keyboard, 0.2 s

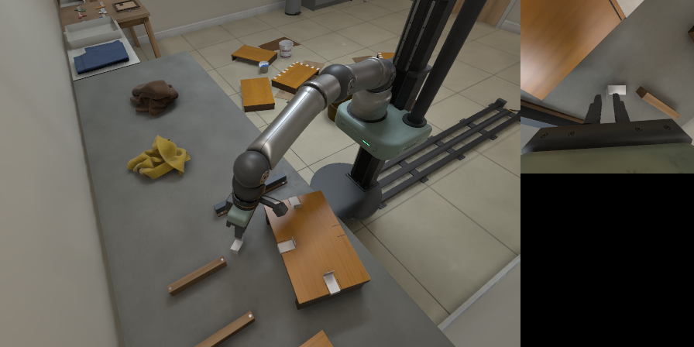R -78 630 337, -19 98 -12, -32 -17 -93, 20. Base. Camera 1496, -3 76 65, 100 4 0

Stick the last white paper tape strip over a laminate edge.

> a2 f11 s2
